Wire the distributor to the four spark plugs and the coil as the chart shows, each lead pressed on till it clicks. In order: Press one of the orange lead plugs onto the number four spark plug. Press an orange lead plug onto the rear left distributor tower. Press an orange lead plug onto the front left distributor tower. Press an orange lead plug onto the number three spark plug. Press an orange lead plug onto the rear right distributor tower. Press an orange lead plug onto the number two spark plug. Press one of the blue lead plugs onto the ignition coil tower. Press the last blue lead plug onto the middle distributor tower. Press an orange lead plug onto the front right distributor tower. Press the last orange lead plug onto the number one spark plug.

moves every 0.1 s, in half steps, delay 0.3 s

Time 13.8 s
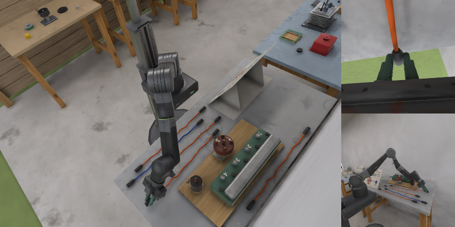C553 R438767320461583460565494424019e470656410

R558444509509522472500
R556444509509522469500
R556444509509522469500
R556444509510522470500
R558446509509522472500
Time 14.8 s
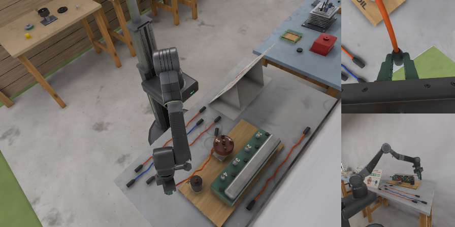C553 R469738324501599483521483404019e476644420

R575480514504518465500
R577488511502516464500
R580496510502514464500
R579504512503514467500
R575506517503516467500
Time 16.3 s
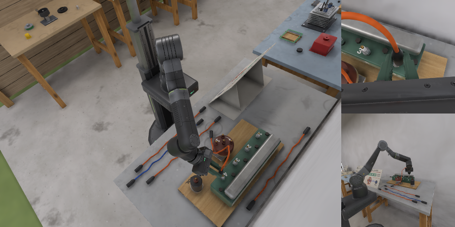C553 R523736339570567475467499406019e479638426

hold
hold
hold
R499506504501500498500
R498514506
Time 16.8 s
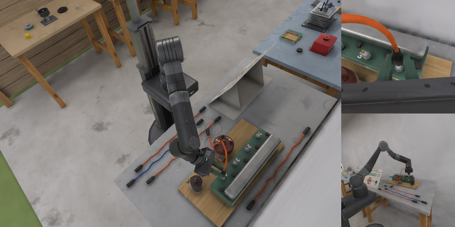C553 R525738338572565474467500406019e479639425

R498522506500500497500
R499526504
R500528503
R502526501
R502526501502500501500
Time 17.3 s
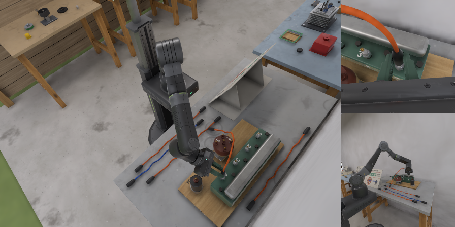C553 R524741339573564474467500406019e479640424

R503524502
R504524501
R503516502
R500506503
R498498503
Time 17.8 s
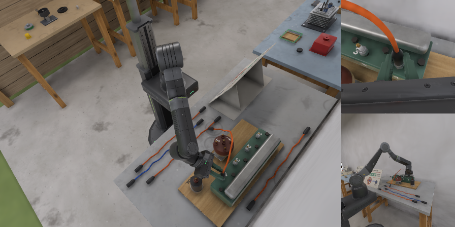C553 R525746339574563474467500406019e479643421

R498496503
hold
hold
R499496504500500500510
R498496503500500500508
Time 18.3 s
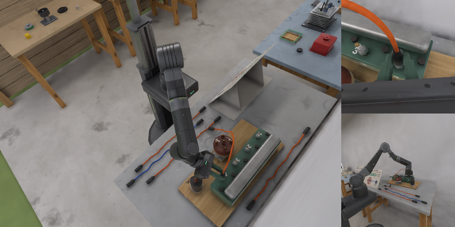C553 R525746339573563475467501406019e479642422

hold
hold
hold
hold
hold
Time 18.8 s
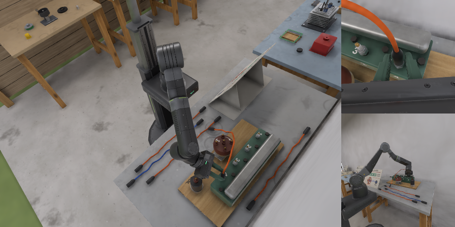C553 R524745339573563474467500406029e479642422

hold
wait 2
R496494505
R491488506
R483480512
R479476522503502500500
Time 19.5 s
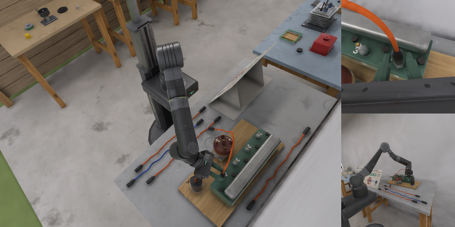C553 R524745339573564475467501406027e479642422

R475478539507508500500
R475486556510510500508
R476498575513512500500
R479510587516516499500
R484514594516518499500
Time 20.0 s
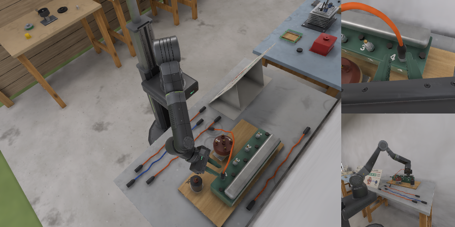C553 R519740346572565474463504407027e476635429

R485516596516516499500
R485518596517516500500
R489520594517516500500
R496522595516518502500
R500522596516518502500
